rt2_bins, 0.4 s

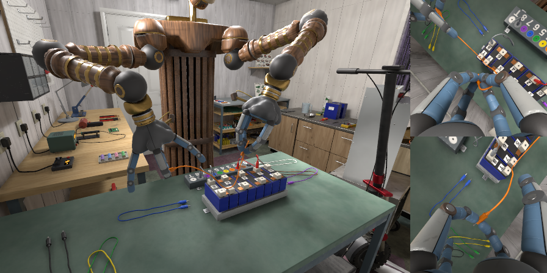R 668 -283 209, 2 29 -96, 100 -4 0, 6, tips 0 -12 162, 120 0 176, 0 13 162, -118 0 176. L 694 -19 271, -1 -39 -92, -100 -2 2, 6, tips 0 12 178, 13 0 178, 0 -14 179, -13 0 179. Base. Camera 1236 -364 529, -89 32 -33, 34 94 1

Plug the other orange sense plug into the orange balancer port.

0 71 161 176 167 124 130 255 128 128 128 127 128 128 128 128 128 129 128 128 114 170 127 167 141 205 255 128 128 128 128 128 128 128 128 128 128 128 128 128 128 128
